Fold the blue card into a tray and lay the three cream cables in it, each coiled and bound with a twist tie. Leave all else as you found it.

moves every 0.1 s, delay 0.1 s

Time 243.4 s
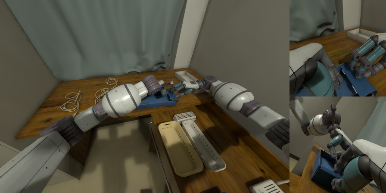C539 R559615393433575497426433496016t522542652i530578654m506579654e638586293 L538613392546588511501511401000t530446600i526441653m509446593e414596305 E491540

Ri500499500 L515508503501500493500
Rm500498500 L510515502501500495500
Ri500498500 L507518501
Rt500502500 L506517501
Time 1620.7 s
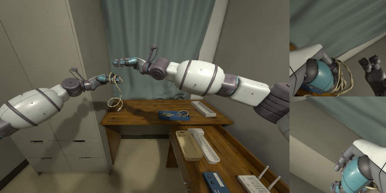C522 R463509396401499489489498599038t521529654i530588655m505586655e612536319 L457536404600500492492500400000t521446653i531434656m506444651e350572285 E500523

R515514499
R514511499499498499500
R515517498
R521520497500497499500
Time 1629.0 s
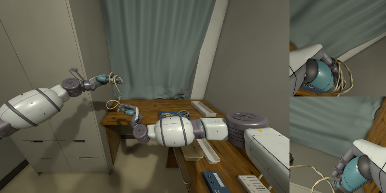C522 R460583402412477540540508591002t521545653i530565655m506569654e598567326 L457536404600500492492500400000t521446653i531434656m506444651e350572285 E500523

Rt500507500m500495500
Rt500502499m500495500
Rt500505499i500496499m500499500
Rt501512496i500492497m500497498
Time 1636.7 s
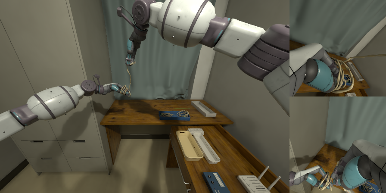C522 R476508404466594499496500600000t519550654i530559654m505563654e587500320 L467564418592538491491500400000t521446653i531434656m506444651e361563300 E500523

R481532477497489518500e527543507 L517473521500499494500
R483535483496488520500e527551507 L516469517499500494500
R488542490494488522500e525561508 L515469511499500494500
R492544496493489523500 L513465506500499493500
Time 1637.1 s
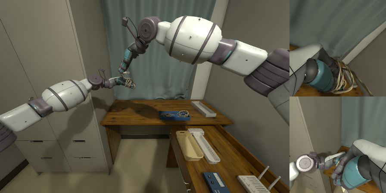C522 R466520392445583490481500598000t519550654i530559654m505563654e599515322 L476552429595530491490500400000t521446653i531434656m506444651e370561309 E500523

R496544503493491523500 L508461500500499493500
R498545508493493522500 L503464493499499493500
R501543516493496521500e507565500 L499466485499500493500
R503539524493498519500e501559499 L496469479500500494500
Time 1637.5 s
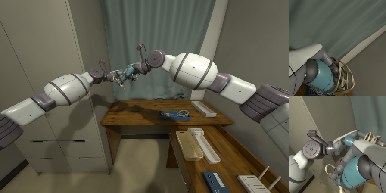C522 R463534391427564476469500595000t519550654i530559654m505563654e605542323 L479538429597523491491500400000t521446653i531434656m506444651e372558310 E500523

R504532531495499515500e492549501 L495474473500500495500
R505525537496500511500 L495483468
R505511541498501505500 L495493465
R504501539500502500500 L495501465e477497478
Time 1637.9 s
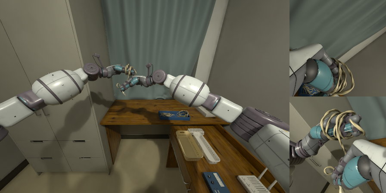C522 R465549404414541469466500594000t519550654i530559654m505563654e603563324 L478525419599515492492500400000t521446653i531434656m506444651e365555304 E500523

R501497524 L497504477e485499485
R500499509 Le495500495
hold
L502500501
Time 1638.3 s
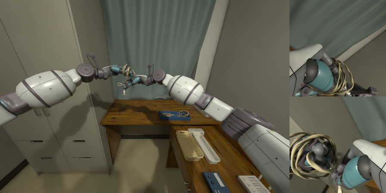C522 R466549414414541470467500594000t518550654i530559654m505563654e597563327 L477526409599514492492500400000t521446653i531434656m506444651e359554298 E500523

L501500501500501500500
hold
L499500499
R499499499
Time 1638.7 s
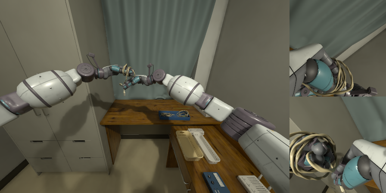C522 R466549415414541471468500595000t518550654i530559654m505563654e597563326 L477525409599514491491500400000t521446653i531434656m506444651e358554298 E500523

hold
hold
hold
hold
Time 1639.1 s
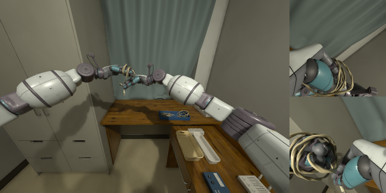C522 R466549415414541471468500595000t518550654i530559654m505563654e597563327 L477525409599514491491500400000t521446653i531434656m506444651e358554298 E500523

hold
R498504496
R498508492 L500500500
R498510490
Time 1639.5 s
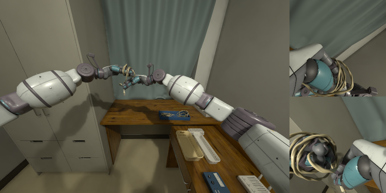C522 R466549414414541471468500595000t518550654i530559654m505563654e597563326 L477525409599514491491500400000t521446653i531434656m506444651e359554298 E500523

R499509491
R498510490
R497511490t505518494i499491496e507500497
Rt504508497i499501500m500503500e504498498
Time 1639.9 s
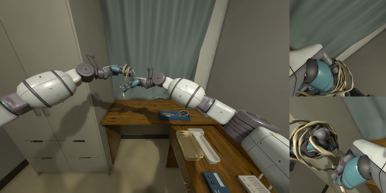C522 R465553410414541471468500595000t518550654i530559654m505563654e600566325 L477526409599514491491500400000t521446653i531434656m506444651e358555298 E500523

Rt503490500i501516502m500516501
R500501500t503479501i500525502m500522501
Rt503477501i501524501m501516500
R500500500t501484500i499518499m500513500
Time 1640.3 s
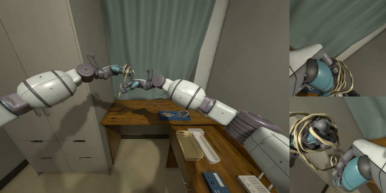C522 R464555409414541471468500595010t521544653i531572655m505576655e601566325 L477526409599514491491500400000t521446653i531434656m506444651e359555298 E500523

Ri499508499
Ri499503499
Rm500501500
hold
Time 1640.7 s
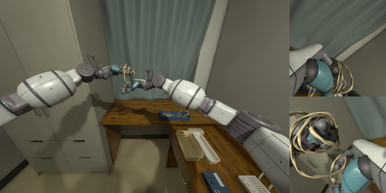C522 R464555409414541471468500595040t521528653i530589655m505588655e601565325 L477526409599514491491500400000t521446653i531434656m506444651e359555298 E500523

hold
hold
hold
hold
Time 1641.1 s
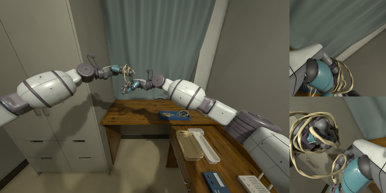C522 R464555409414541471468500595040t521528653i530588654m506588655e601565325 L477526409599514491491500400000t521446653i531434656m506444651e359555298 E500523

hold
hold
hold
hold
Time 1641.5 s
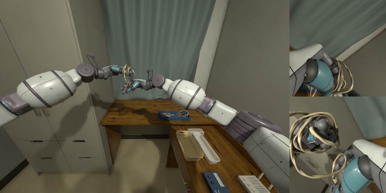C522 R464555409414541471468500595040t521528653i530588654m506588655e601565325 L477526409599514491491500400000t521446653i531434656m506444651e359555298 E500523

hold
hold
R502501500
R512506498
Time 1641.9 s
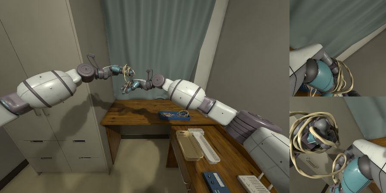C522 R464555409414541471468500595040t521528653i530588654m506588655e601565325 L477526409599514491491500400000t521446653i531434656m506444651e359555298 E500523

R524511496
R530514496
R530513495499500501500t500498500i500501500m500502500 L500500500
R525513494498500502500i500502500 L496502499500500499500
